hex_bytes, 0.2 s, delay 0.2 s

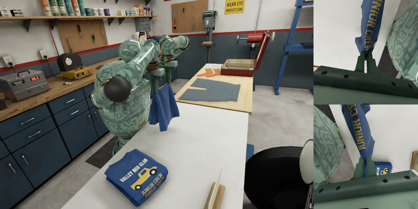R -35 311 773, 2 100 4, 87 0 -50, 8. L 41 314 916, -3 100 -6, -87 0 49, 8. Base. Camera 631, -4 45 89, 100 8 0

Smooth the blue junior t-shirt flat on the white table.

80183D81380F801801EC97FE7C38137F18017FFED972C63E7A4
